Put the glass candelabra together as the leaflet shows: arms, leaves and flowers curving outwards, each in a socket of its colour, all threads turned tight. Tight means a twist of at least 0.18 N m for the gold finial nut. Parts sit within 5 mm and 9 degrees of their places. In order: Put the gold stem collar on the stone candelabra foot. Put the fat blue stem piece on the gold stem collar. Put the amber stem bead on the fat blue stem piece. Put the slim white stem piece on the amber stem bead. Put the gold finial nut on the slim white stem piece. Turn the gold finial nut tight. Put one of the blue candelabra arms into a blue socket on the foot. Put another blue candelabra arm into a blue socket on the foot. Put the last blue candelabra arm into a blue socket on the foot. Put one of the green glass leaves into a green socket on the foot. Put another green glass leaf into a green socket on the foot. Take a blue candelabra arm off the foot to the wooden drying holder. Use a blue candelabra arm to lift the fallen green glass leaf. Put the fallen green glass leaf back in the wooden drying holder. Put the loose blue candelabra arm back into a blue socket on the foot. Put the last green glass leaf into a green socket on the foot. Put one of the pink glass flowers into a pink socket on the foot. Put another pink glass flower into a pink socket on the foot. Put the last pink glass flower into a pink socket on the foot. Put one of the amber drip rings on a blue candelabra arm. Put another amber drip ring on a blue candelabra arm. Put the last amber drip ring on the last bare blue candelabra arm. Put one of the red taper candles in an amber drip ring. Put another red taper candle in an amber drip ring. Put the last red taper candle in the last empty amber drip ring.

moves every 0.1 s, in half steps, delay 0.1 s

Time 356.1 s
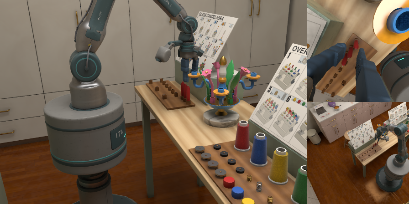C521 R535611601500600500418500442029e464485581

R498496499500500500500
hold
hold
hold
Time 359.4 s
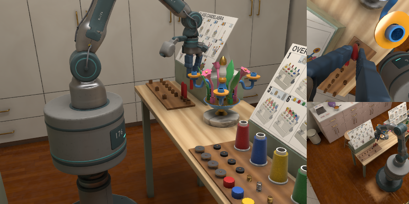C521 R540604600498600497418496443015e466486581

R587406475495502504500
R594420465
R600432457
R607446451503500497500
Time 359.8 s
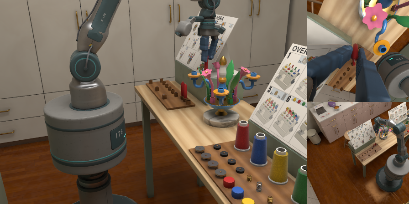C521 R560584594494600493418491444015e476491580

R612458447505500496500
R612474441505500496500
R607486436503500497500
R588496431
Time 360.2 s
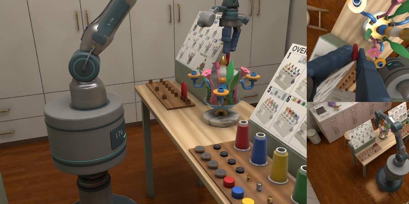C521 R579576585495600496417494444015e488499577

R569500430501500498500
R544502442
R526502459
R511500480
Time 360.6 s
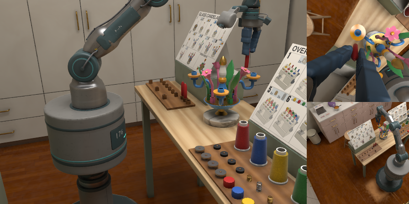C521 R595576571496600497417495444015e502512571

hold
hold
hold
R507500488
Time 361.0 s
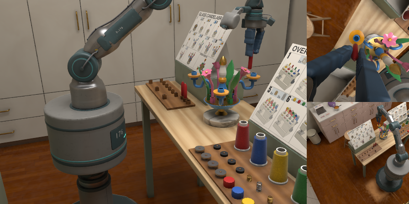C521 R596577569496600497417495444015e503513571

R516504477
R516510475
R510514485502500499500
R502510493
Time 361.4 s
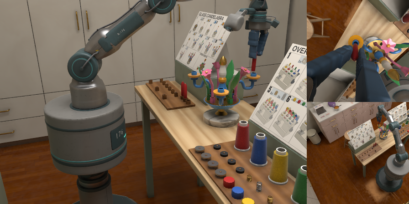C521 R599578566496600497417495444015e506517569

R499510496
R495508497
R496508499
R496504499
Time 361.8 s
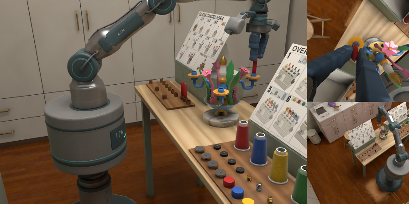C521 R599581565496600498417496444015e506517569

hold
hold
hold
R498508499
R498518499499500502500
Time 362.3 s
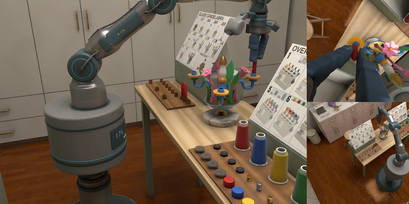C521 R599582565496600498417496444015e506517569

R498522499498500507500
R498516499496500509500
hold
R496500499499500502511
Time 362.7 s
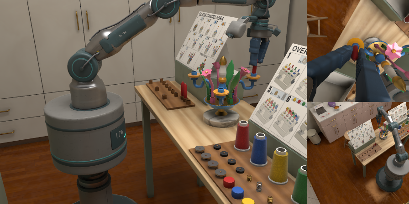C521 R599586565491600496418491444015e509521569

hold
hold
hold
R495496497
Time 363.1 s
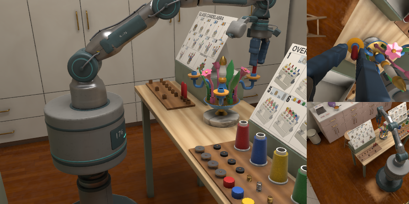C521 R599586565491599496418490444026e510522569

R495488497
R493476496
R493454496
R493438498
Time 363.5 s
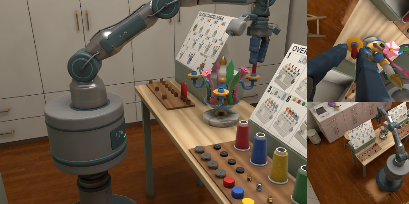C521 R599583565491599496418490444026e509522569

R484440509502500499500
R469456521501500498500
R439478542
R415496560501498496500
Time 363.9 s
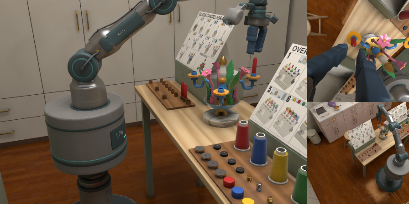C521 R593573569492600496418491444026e503513571

R399512569503498495500
R394518566503498495503
R393524562503500497500
R392530560
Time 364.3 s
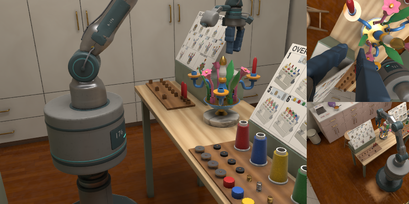C521 R573577583496600497418495443026e482494575

R393540556501500498500
R398552552501498498500
R406566550
R414576550504498499500
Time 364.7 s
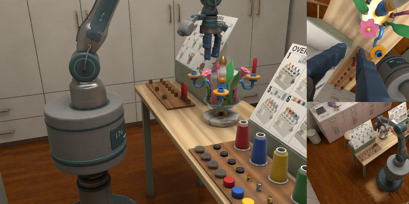C521 R553588594498600498418498443029e468486578

R420584548
R423582545501500498500
R433574542
R442562537502500499500
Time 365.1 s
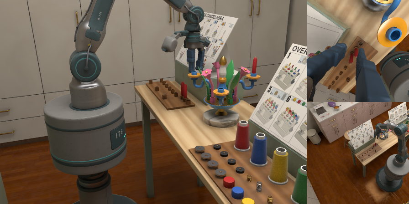C521 R538605604500600499418499442029e464485582

R458544527
R470528517
R486512508
R492504502
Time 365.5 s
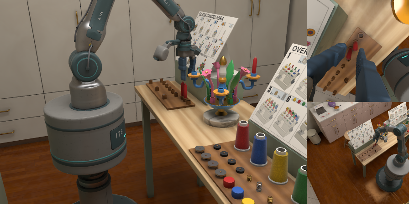C521 R532612608500600500418500442029e464485584

hold
hold
hold
R498516499499500498494
R498536499
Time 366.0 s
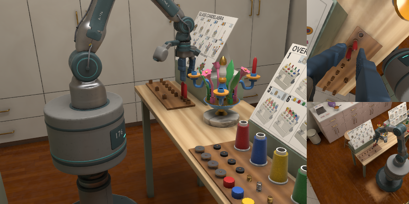C521 R532612608500600500418500442029e465486584

R495550497
R498548499
R498538499
R500526500
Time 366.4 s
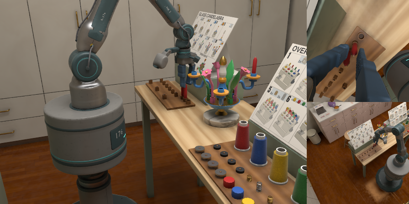C521 R532622608500600499418500442023e471489586

R500512500
R500504500502498499485
R498498499
R497498497500500500500
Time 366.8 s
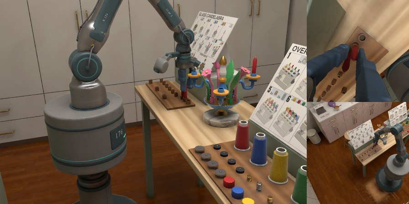C521 R532625608500600500419500442023e472490587

R498496499
hold
hold
hold
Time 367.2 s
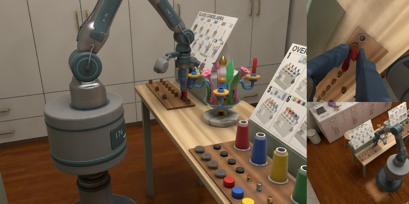C521 R532625608500600500419500442020e472490587

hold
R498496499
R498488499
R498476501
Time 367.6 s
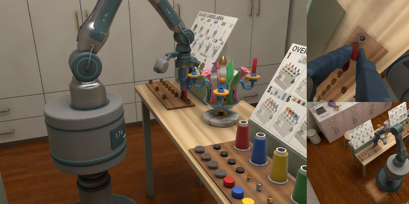C521 R532625608500600500419500442014e472490587

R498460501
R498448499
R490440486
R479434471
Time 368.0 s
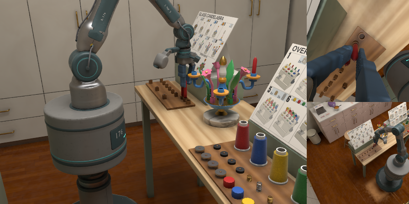C521 R532617608500600500419500442015e465486584

R468426445
R463422423
R467426406
R475432397
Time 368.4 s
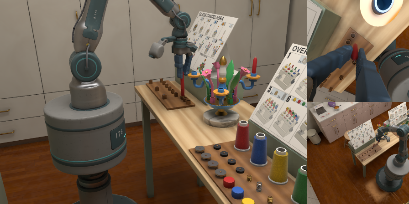C521 R527604599501600500419501442015e454481578

R487442389
R498448384
R509456381
R515458379
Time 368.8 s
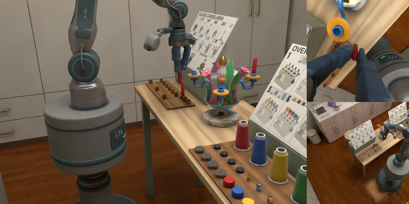C521 R524592577501600501419501442014e443478571

R523462379497500503500
R532464380
R542468384
R549466388
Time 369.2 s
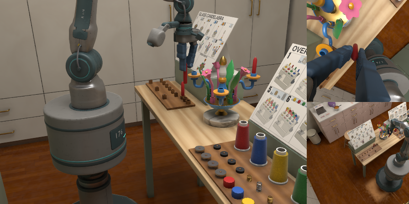C521 R529584550499600500419499442014e447479565

R561466395
R573468406499502498500
R581480429501502498500
R580490452505504494500
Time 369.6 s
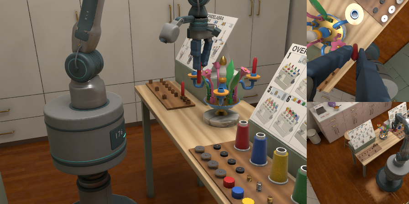C521 R540578532499600500419499442014e456482560

R563498474505502494500
R542500486505502494500
R520500496
R506498498
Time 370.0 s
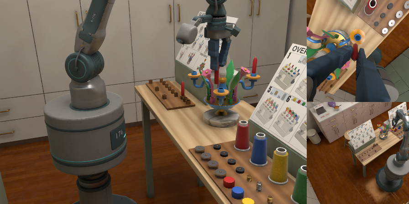C521 R554577524502600504418504444014e467487554

hold
R498498501
hold
hold
hold
R499498502
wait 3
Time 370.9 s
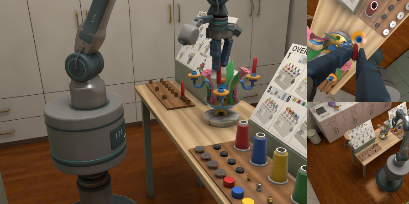C521 R554577525502600504417504444014e467487554

R502500487499500502500
R505504476
R507510473499500504500
R503510482
R500510494
